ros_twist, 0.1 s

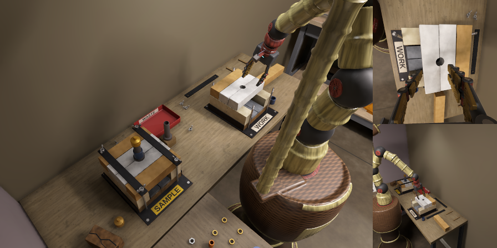R 460 -68 220, 21 9 -97, 90 38 22, 66. Base. Camera -327 612 981, 62 -26 -74, -39 -92 0

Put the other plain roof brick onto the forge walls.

twist: {linear: {x: 0.131, y: -0.207, z: -0.032}, angular: {x: -0.05, y: 0.17, z: -0.05}}
gripper: {position: 0.073}
cmd_vel: {linear: {x: 0.000, y: 0.000}, angular: {z: 0.00}}
